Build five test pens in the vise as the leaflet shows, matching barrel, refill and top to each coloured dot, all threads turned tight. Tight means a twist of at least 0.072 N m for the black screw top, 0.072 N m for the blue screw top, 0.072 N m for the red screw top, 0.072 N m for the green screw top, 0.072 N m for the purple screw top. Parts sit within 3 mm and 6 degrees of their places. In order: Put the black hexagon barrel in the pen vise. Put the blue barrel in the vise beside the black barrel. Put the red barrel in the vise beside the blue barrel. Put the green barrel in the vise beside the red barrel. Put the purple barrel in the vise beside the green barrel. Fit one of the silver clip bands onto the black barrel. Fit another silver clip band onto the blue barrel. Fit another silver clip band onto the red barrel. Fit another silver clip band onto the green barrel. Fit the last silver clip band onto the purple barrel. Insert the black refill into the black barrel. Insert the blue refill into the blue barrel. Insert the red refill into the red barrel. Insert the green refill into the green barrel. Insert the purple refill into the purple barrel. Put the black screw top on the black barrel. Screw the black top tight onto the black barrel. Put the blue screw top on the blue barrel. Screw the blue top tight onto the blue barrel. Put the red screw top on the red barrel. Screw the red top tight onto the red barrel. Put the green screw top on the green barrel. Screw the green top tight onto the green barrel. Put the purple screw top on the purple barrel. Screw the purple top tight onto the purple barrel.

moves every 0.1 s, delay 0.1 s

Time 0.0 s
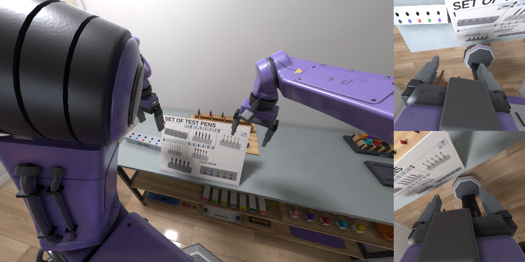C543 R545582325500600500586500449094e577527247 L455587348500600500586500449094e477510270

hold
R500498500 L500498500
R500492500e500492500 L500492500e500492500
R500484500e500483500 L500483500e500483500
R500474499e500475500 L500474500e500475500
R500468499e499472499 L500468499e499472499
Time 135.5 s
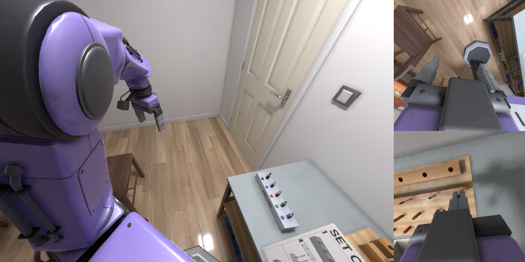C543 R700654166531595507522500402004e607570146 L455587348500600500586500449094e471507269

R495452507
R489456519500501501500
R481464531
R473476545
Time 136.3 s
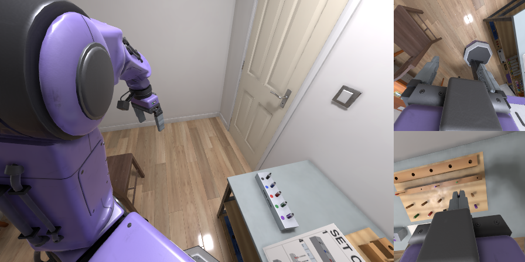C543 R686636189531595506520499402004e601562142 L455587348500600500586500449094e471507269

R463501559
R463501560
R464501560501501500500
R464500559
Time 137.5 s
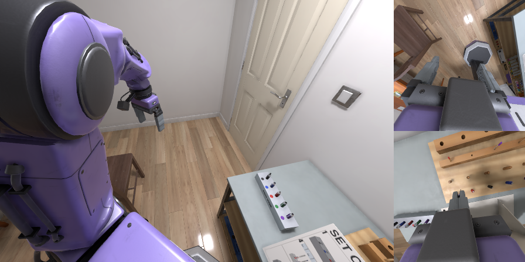C543 R650637248531595505517500401004e621574163 L455587348500600500586500449094e471507270

R463500559
R463499560e517536557
R463500560500501500500e512537564
R464500559
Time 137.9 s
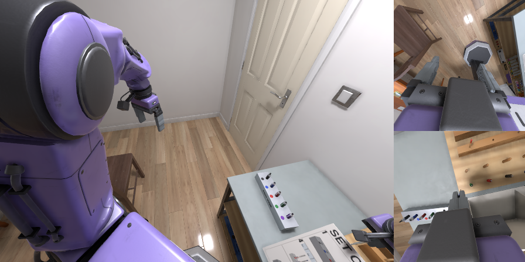C543 R638636268531595505516500401004e627586181 L455587348500600500586500449094e471507269

R464500559500501500500
R464500559
R463500559501501499500e493515567
R463500559e488512566
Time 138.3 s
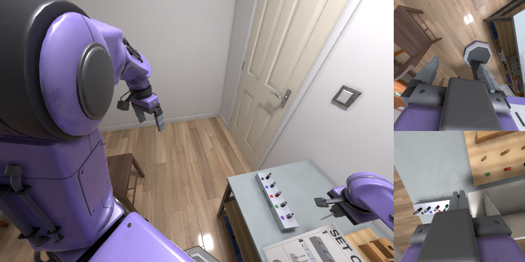C543 R626637288531595504514499401004e627593204 L455587348500600500586500449094e471507269

R463500559501501500500e483511565
R464500559501501500500e479505564
R464500558e475503562
R464500558501501500500e471500560
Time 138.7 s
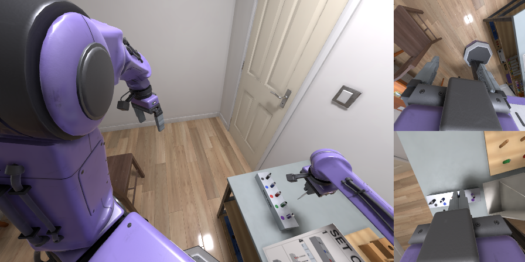C543 R613637307531595503513499401004e620596226 L455587348500600500586500449094e471507269

R466501555501501500500e467500557
R473507545e471502542
R481512531e478504527
R491511516e487506514
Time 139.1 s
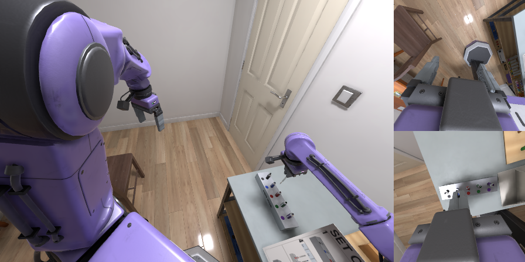C543 R604638323531595503511499401004e611596242 L455587348500600500586500449094e471507269

Re495503505
hold
hold
hold
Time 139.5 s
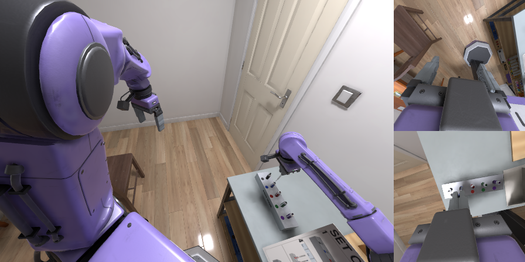C543 R603640325531595504512500401004e609597243 L455587348500600500586500449094e471507270

hold
R499506499
R500512499
R500516499
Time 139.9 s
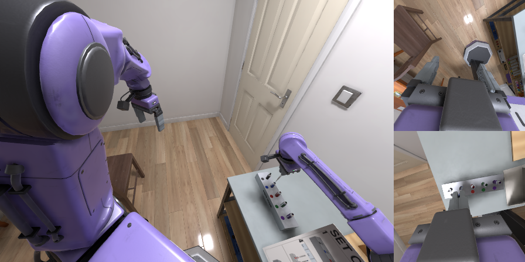C543 R602642325531595504512500401004e609598243 L455587348500600500586500449094e471507269

R500515499
R500510500
hold
hold
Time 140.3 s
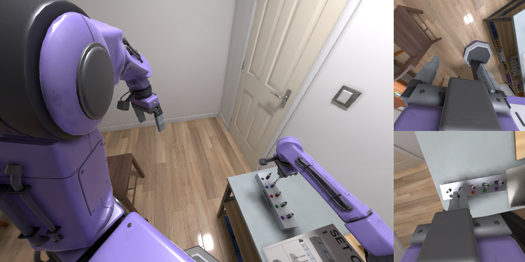C543 R603646325531595504512500401004e609599242 L455587348500600500586500449094e471507269

hold
R500512500e497508500
R500525500e495513499
R500538500e493518498
R500542500e493518498
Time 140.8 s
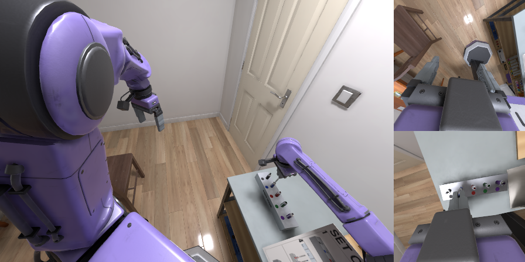C543 R603650325531595504512500401004e608602242 L455587348500600500586500449094e471507269

R500541499e493517499
R500535499
R500522500
R500511500500500500500
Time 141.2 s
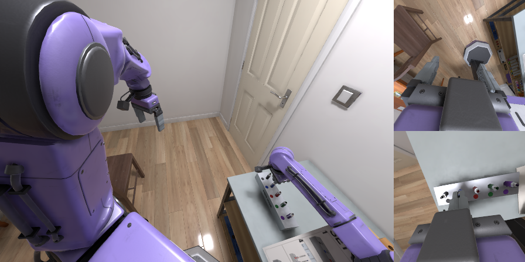C543 R603663325531595504512500401004e606607241 L455587348500600500586500449094e471507269

hold
hold
hold
R500503500500500501520
